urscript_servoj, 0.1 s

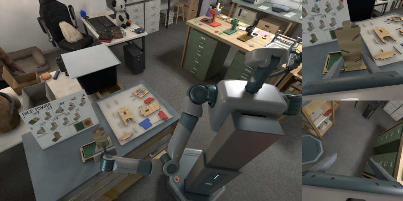R joints 49 67 -15 121 -87 98 -25, 528 -380 360, 39 33 -86, 88 -39 25, 128. L joints -46 11 107 85 -93 81 -60, -139 790 90, 64 45 -63, 58 -82 0, 75. Torso joints 804. Base. Camera -572 422 1087, 66 8 -75, 14 -99 2
servoj([0.8578, 1.1677, -0.2580, 2.1193, -1.5254, 1.7146, -0.4283]) # right
rq_move(0) # right
servoj([-0.8067, 0.1909, 1.8746, 1.4907, -1.6191, 1.4093, -1.0425]) # left
rq_move(106) # left
set_torso([0.804])
set_base([0.000, 0.000, 0.0000])

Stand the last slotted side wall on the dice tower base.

servoj([-0.8014, 0.1938, 1.8730, 1.4819, -1.6158, 1.4073, -1.0610]) # left
rq_move(126) # left
set_base([0.000, 0.000, -0.0001])
